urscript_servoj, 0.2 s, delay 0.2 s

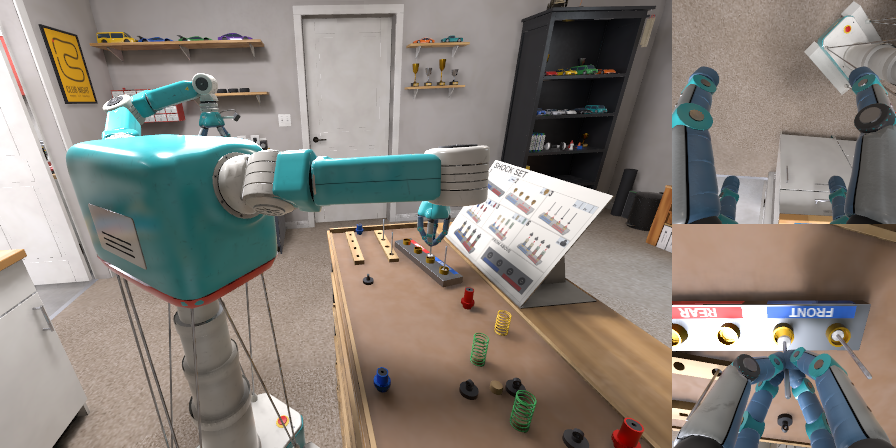R joints 57 84 -60 98 -88 82 21, 439 -459 957, 0 0 -100, -99 -11 0, 0, tips 0 -4 123, 6 0 123, 0 8 123, -5 0 123. L joints 96 85 -64 113 -63 104 -36, 368 328 1179, -1 0 -100, 0 -100 0, 126, tips 0 73 123, 73 0 123, 0 -73 123, -73 0 123. Torso joints 467. Base. Camera -344 -677 1327, 77 52 -37, 55 -83 -4
servoj([0.9949, 1.4662, -1.0437, 1.7160, -1.5288, 1.4362, 0.3638]) # right
rq_move(255) # right
set_thumb([0.000, -0.004, 0.123]) # right
set_index([0.006, 0.000, 0.123]) # right
set_middle([0.000, 0.008, 0.123]) # right
set_ring([-0.005, 0.000, 0.123]) # right
servoj([1.6752, 1.4905, -1.1145, 1.9768, -1.0970, 1.8159, -0.6347]) # left
rq_move(0) # left
set_thumb([0.000, 0.073, 0.123]) # left
set_index([0.073, 0.000, 0.123]) # left
set_middle([0.000, -0.073, 0.123]) # left
set_ring([-0.073, 0.000, 0.123]) # left
set_torso([0.467])
set_base([0.000, 0.000, 0.0000])

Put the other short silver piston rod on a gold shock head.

servoj([0.9904, 1.4567, -1.0475, 1.7081, -1.5363, 1.4301, 0.3641]) # right
set_thumb([0.000, 0.008, 0.115]) # right
set_index([-0.013, 0.001, 0.109]) # right
set_middle([0.000, -0.013, 0.110]) # right
set_ring([0.014, 0.001, 0.109]) # right
